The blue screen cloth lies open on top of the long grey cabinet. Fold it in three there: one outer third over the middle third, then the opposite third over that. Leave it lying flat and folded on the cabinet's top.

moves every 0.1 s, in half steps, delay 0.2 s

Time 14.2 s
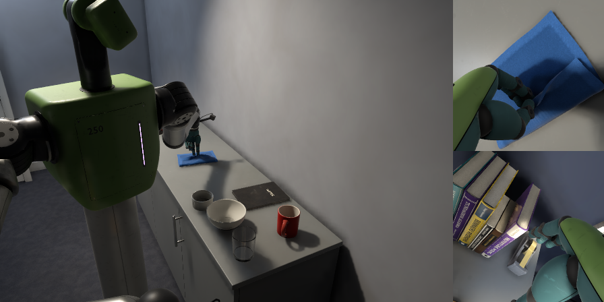C526 R486663318500600500539500408096t515488623i521606624m504606625r487607622l472604602e391620336 L462692637514585449522447418000t521439614i522428628m504422625r490466563l480465559e448633556

L495508512
hold
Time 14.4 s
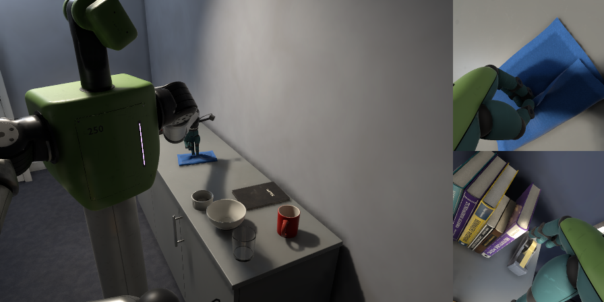C526 R486663318500600500539500408096t515488623i521606624m504606625r487607622l472604602e391620336 L461694641513586451523449417000t521439614i522428628m504422625r490466563l480465559e449628560

hold
hold
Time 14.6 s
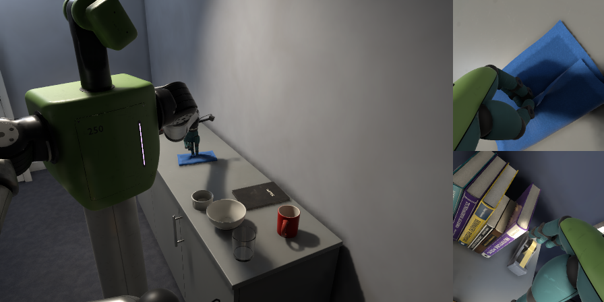C526 R486663318500600500539500408096t515488623i521606624m504606625r487607622l472604602e391620336 L460695641513586451523450417000t521439614i522428628m504422625r490466563l480465559e449628560

Lt496512507i499503499m500508501
Lt495529510i499505498m500510501
Lt497529509m500510500
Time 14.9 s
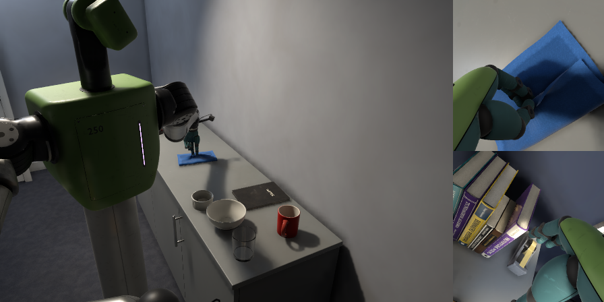C526 R486663318500600500539500408096t515488623i521606624m504606625r487607622l472604602e391620336 L460695641513587452523450417000t520440615i522428628m504423625r490466563l480465559e449628560

Lt498525505i500503499
Lt498520502
